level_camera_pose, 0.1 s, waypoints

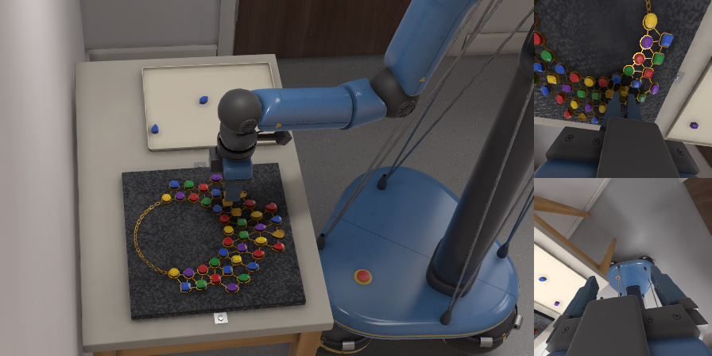R 83 1246 1545, 0 100 0, 44 0 90, 94. L 52 1332 1010, 0 100 0, -15 0 99, 14. Base. Camera 1387, 7 79 62, 100 -9 0
R521812636500600500544500590094 L513833502500600500485500599014 B500500500

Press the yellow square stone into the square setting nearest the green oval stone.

R521811636 L513838502500600500484500599000
